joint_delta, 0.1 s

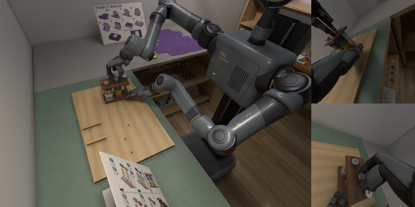R joints 89 90 -96 126 58 -76 103, 565 -316 139, 0 0 -100, 76 -65 0, 15, tips 15 29 123, 25 61 124, 6 60 124, -13 42 57. L joints 58 14 -77 101 26 -66 56, 447 -220 6, 4 -4 -100, -69 72 -6, 28, tips 58 -103 74, 33 -143 96, 6 -153 101, -22 -144 97. Torso joints 571. Base. Camera 707 388 660, -34 -62 -71, -90 44 5

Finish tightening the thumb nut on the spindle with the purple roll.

R502451513467542407614485t505531488i499483493m500485493r500500500 L507492501482539489485485t501500500i500499500m497518516r500500500 B500500500
